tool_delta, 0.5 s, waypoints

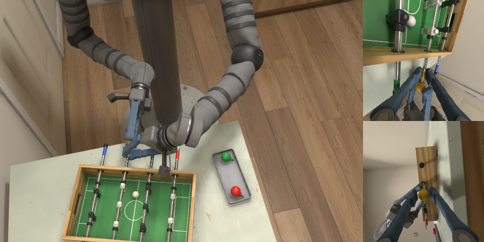R -214 1081 570, -10 0 -100, -9 100 1, 35. L -215 1078 523, -74 67 7, -67 -74 6, 9. Camera 1143, -5 86 50, 100 5 0

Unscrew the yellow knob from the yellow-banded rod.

R500500499500499651500 L500500500500500500491
